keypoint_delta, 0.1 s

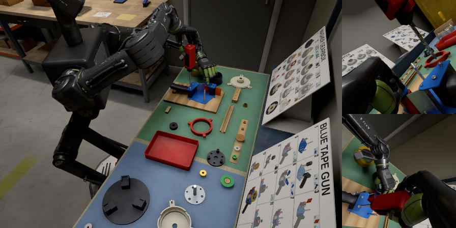R 44 517 928, 22 96 -18, 62 0 79, 35, tips 19 21 124, 22 71 126, 4 71 125, -13 70 121, -27 86 110. L 144 719 945, 18 76 -63, -20 65 73, 0, tips 21 -44 80, 17 -47 124, 6 -43 75, -10 -40 66, -22 -39 60. Base. Camera 799, -5 70 71, 100 7 0

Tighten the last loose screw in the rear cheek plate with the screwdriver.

R500505499509499511491499488t501544481i498474491m500486495r500496499l499500500 L499507500500501503500502503t500500500i502511495m500500500r500500500l500500500 B500500500
